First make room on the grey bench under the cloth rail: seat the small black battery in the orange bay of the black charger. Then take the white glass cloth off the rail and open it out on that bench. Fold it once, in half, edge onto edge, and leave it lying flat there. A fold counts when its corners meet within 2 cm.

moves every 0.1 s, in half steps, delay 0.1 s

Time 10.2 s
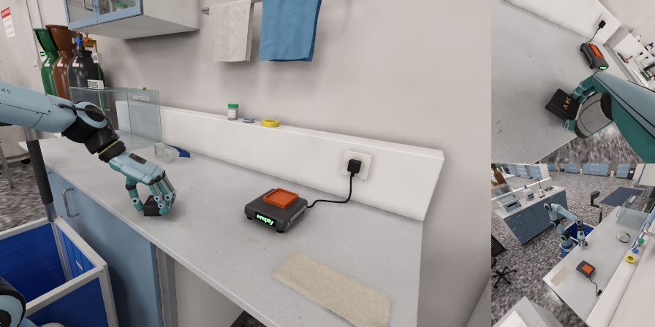C519 R438584393500600500599500515052t518528648i525597649m505598649r485596645l468603631e361496292

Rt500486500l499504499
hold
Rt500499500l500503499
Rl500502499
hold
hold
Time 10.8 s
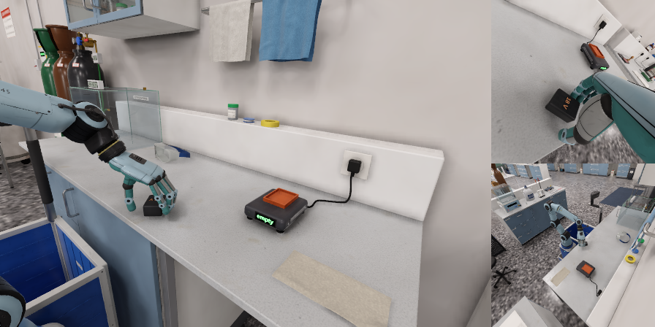C519 R438584393500600500599500516074t518510648i525602649m505602649r485602644l467606630e361496292

R501500516500504500500l499503499
R506500531500506500500l499502499
R507500541500506500500
R506500540500506500500
R504500527l499504499
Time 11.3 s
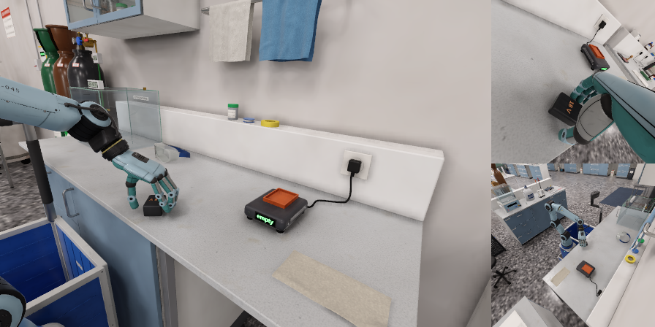C519 R439584397500600500599500514074t518510648i525602649m505602649r485602644l468602631e363495295

hold
hold
Rl500503499
Rl500502499
hold
Rt500503500i500497500m500496500r500496500l500498500
